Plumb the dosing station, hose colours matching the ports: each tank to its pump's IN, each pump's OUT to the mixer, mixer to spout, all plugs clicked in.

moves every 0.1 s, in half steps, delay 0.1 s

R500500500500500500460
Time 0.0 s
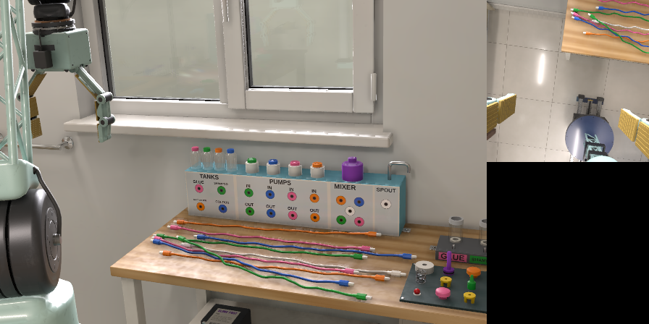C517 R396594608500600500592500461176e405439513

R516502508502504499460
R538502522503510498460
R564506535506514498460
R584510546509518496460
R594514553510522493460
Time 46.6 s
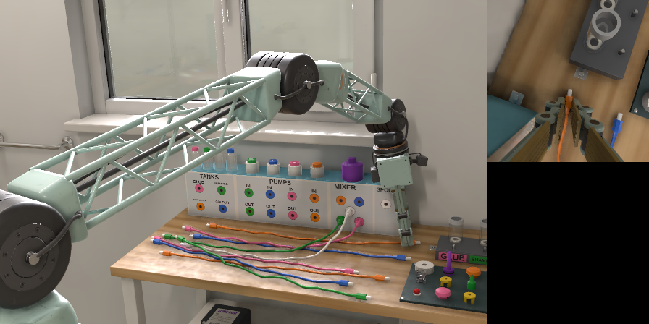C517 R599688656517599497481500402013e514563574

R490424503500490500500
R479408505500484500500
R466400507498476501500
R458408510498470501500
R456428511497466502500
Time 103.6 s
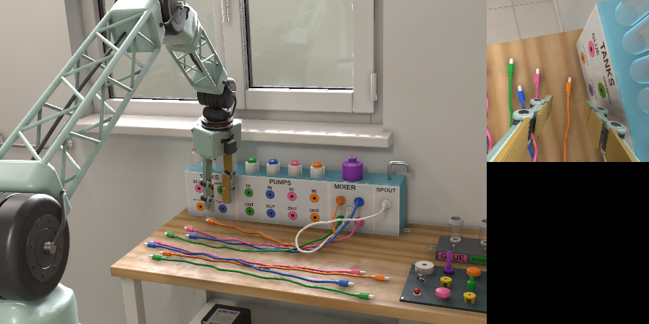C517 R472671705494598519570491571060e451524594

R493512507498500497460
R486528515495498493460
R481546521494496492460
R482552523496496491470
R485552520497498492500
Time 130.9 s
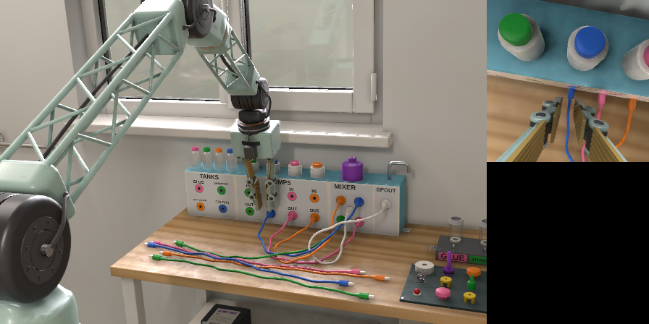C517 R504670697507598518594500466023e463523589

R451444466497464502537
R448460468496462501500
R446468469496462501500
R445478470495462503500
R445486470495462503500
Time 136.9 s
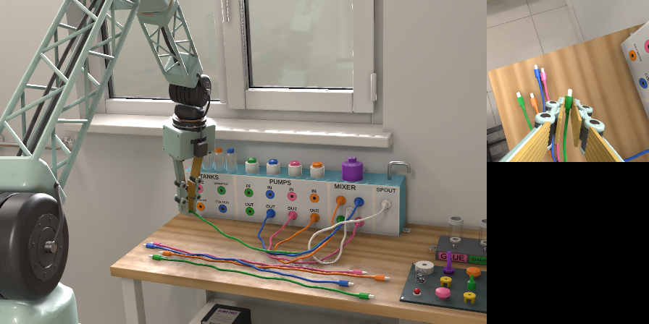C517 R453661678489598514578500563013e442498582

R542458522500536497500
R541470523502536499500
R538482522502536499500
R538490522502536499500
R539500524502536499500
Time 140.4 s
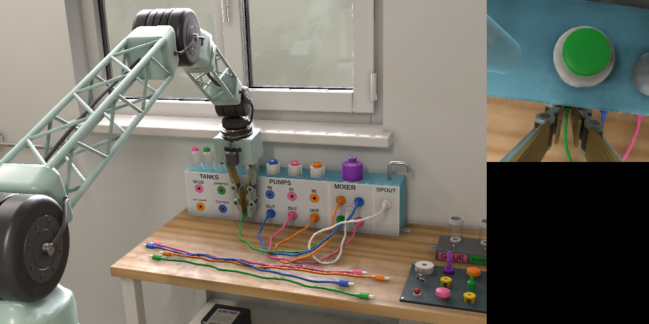C517 R493681709506599513591500459013e457540599

R498502494
R498500494
hold
hold
R499498496498500501510
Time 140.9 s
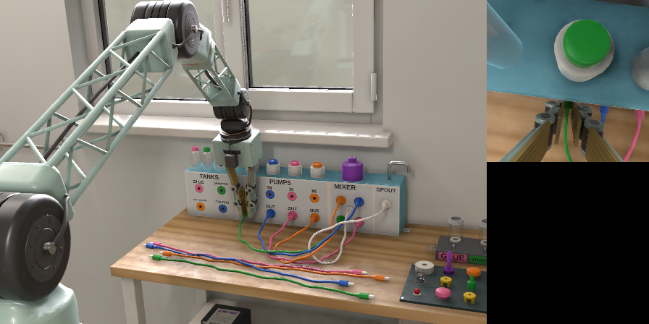C517 R492681708507598517591500460013e456537598

hold
hold
R499496498
hold
R499494498
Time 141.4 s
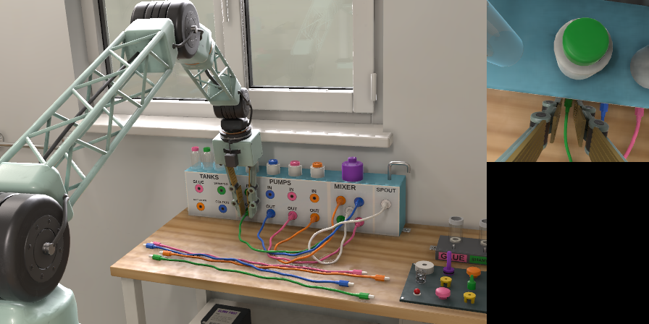C517 R492680708507598516591500460023e456536597

R494474492499498498500
R487450482499494498500
R475430471500484500500
R467426464498476501500
R460432464498468501500
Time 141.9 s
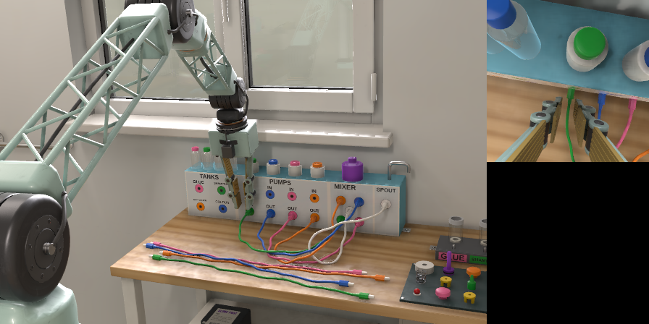C517 R489671704507598517594500465023e454525594

R457446467498464501537
R455460468497464502500
R455470471496464501500
R453476472496464501500
R452482470497464502500
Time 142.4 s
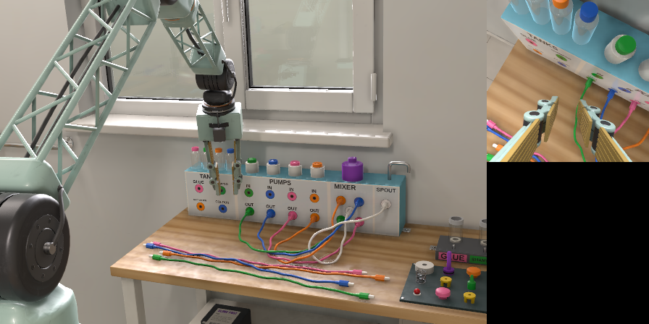C517 R478657695502598519600499497045e449507586

R454486469497464502500
R453490467497464502500
R449494470497464502500
R449498470497464502500
R449502470497464502500
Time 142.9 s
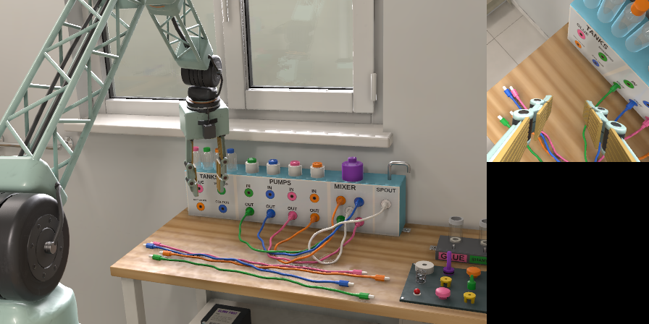C517 R465653686496598517595499531060e445498581

R449506470498464501500
R452510470498464501500
R453514472497464502500
R453516472497466502500
R453522475498466501500
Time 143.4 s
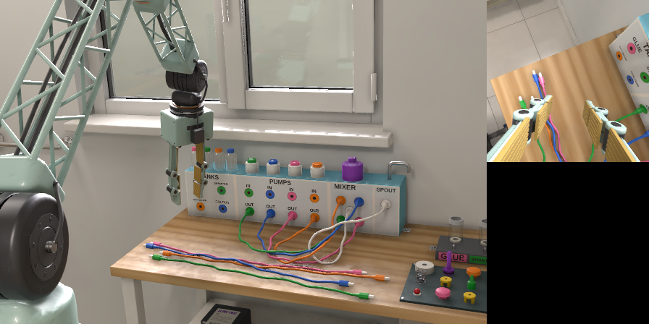C517 R451655678490599514579499562060e440494579

R455526475498464501500
R458532478498464501500
R457540481500466503500
R456546487500470503500
R467544494498480501500
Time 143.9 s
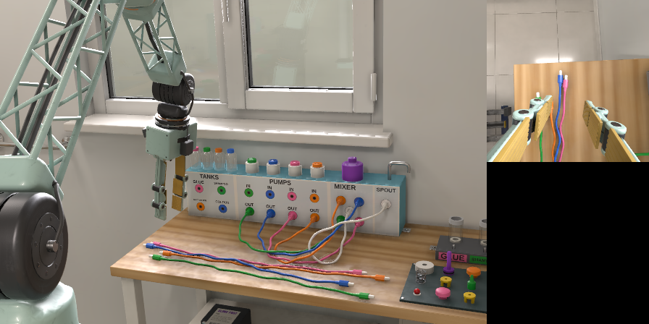C517 R438663672486599510554499584060e435496582

R477536499498490501500
R490518500
hold
hold
hold
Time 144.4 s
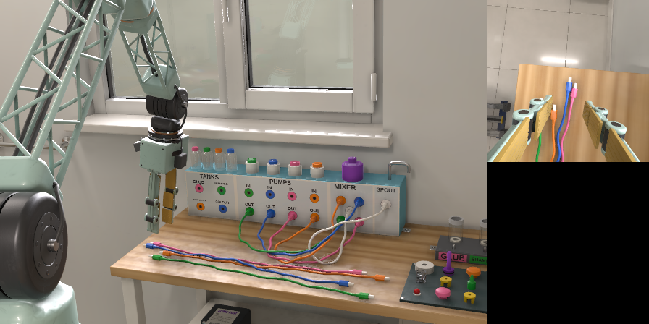C517 R433671671485599508545500589060e433501585

R481510508500500500462
R461520518
R442536529500502500500
R439544531
R445552526502502499500
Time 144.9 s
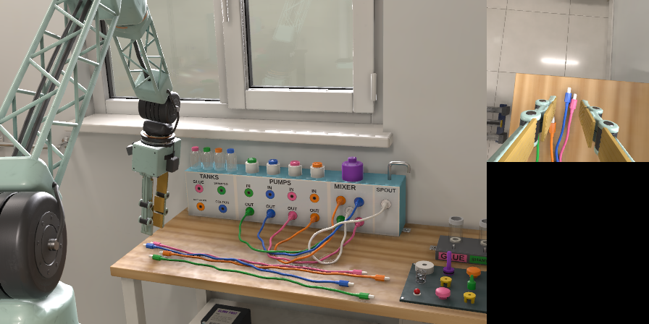C517 R426675675484599507545501589037e428505589

R459552519
R476542512
R492530506
R500516500
hold
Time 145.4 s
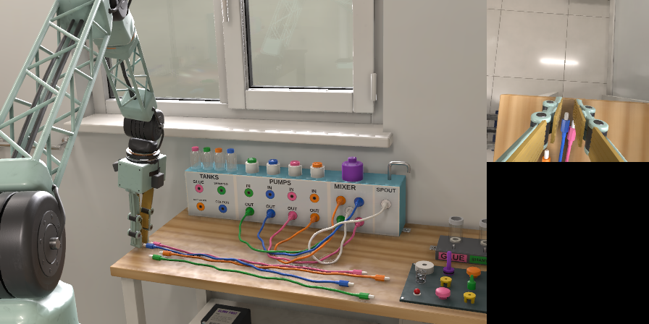C517 R416687680485599507546500589022e422515595

hold
R502500499
R514500492
R527500486
R536500482
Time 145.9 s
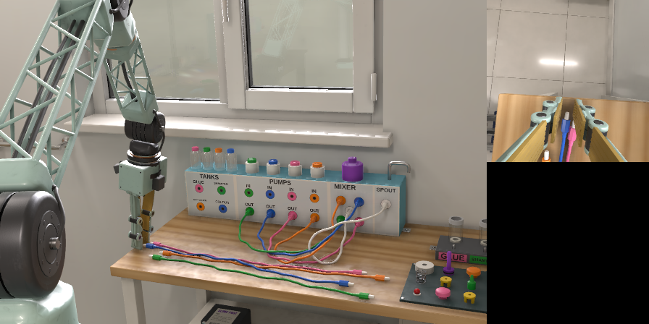C517 R417688679485599508546500589022e423515595

R536500482
R530500484
R519500489
R509500496
hold
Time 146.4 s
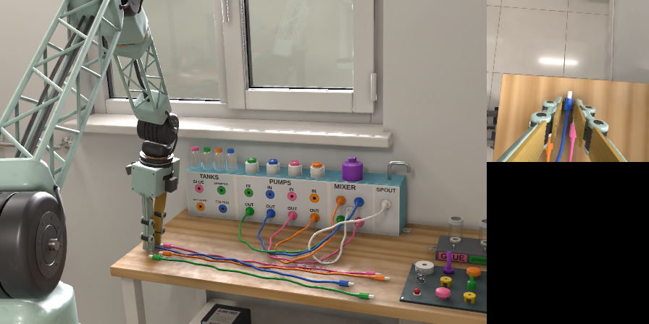C517 R426688675485598508546500589022e429513593

hold
hold
R500500500500500500478
hold
hold
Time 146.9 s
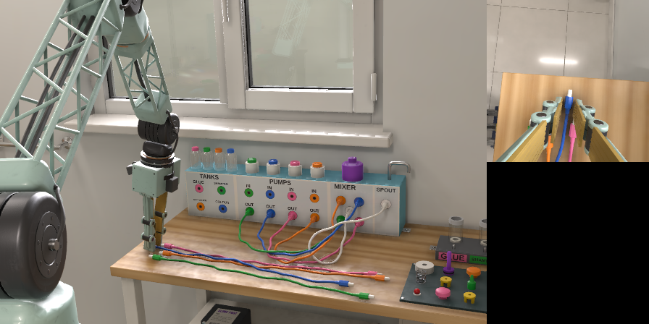C517 R426688674485599508546500589022e429513593

hold
hold
hold
hold
hold
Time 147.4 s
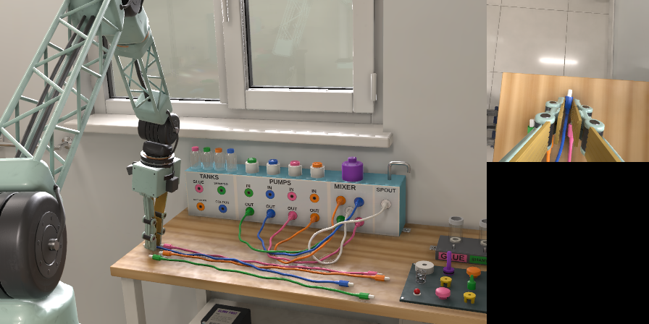C517 R426688674485599508546500589013e429513593

R500484500500502500500
R501458502
R508430504500508500500
R517410510497516500500
R523406515497524500500
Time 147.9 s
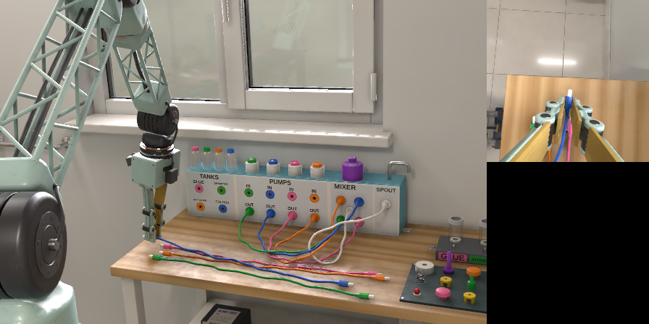C517 R427679675485598510549499587013e429507590

R531412522498532501500
R536426526498536501500
R537440528498536501500
R537454528500536500500
R537466528502536499500
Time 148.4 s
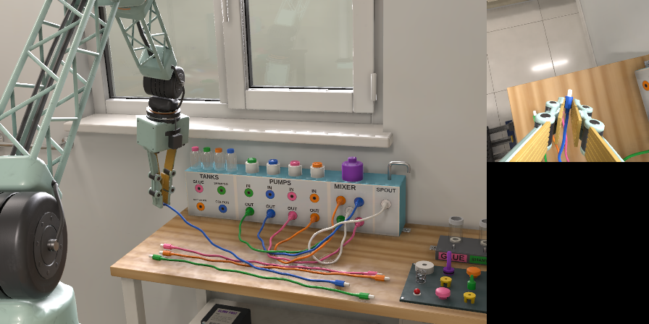C517 R435657681488599512573501569013e431496582

R536474526502536499500
R537480528502536499500
R537488528502536499500
R536496531500538497500
R535504529500538497500
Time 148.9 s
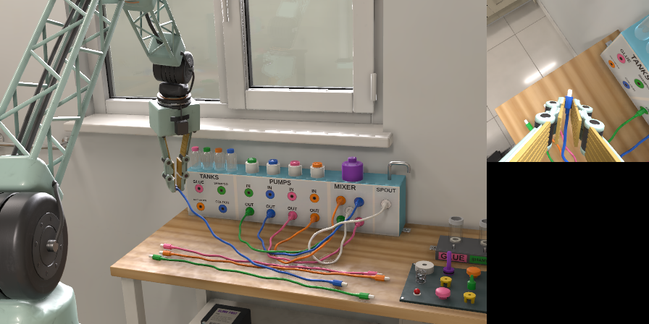C517 R445650688492598516592501540013e435496582

R535510529502536499500
R535518529503536498500
R535526529502536499500
R534536530502536499500
R534542530503536498500
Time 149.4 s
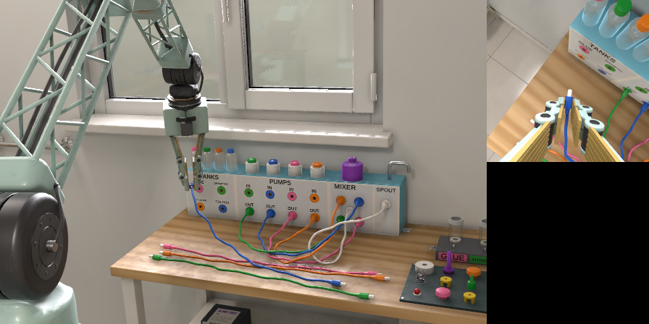C517 R455654696498599517600501505013e437504586

R535554532503538498500
R536564533503538498500
R537574538503534498500
R533578540503528498500
R529570538503520498500
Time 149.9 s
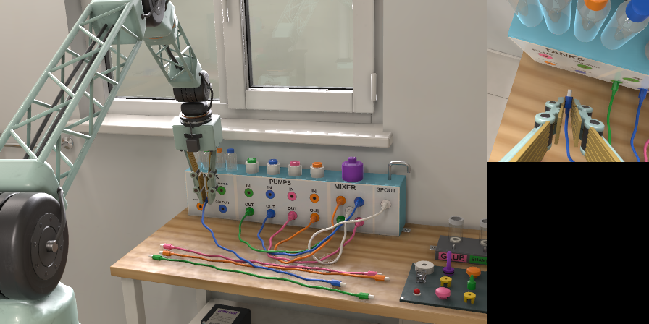C517 R465669705504599516596500470013e441521595

R521554529503512498500
R511528519
hold
R501500502
hold
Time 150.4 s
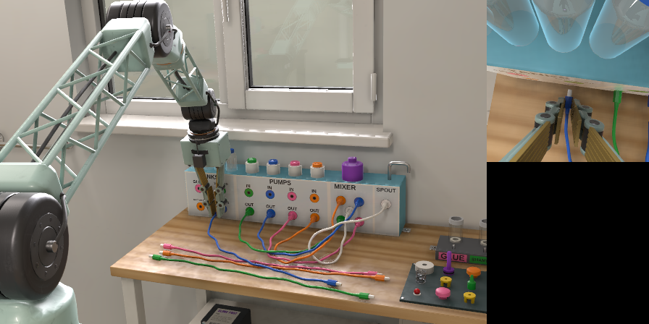C517 R470681712507599516592500461013e443535601

hold
hold
hold
R502500506500502500500
R505500514
